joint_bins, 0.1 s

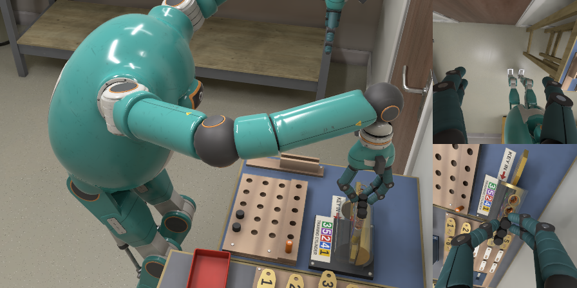R joints 122 67 -81 62 103 -101 0, 607 -324 147, 2 0 -100, 92 40 2, 14, tips 0 -17 145, 12 13 146, -12 15 146. L joints 129 72 -75 91 -67 106 -38, 495 223 203, 0 0 -100, 0 -100 0, 126, tips 0 75 145, 12 -74 147, -12 -74 147. Torso joints 416. Base. Camera 492 -1180 974, -17 74 -65, 98 22 0

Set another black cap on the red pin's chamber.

128 128 128 128 128 128 128 35 128 129 128 128 130 128 128 129 128 128 128 128 128 128 128 128 255 128 128 128 128 128 128 128 128 128 128 128 128 128
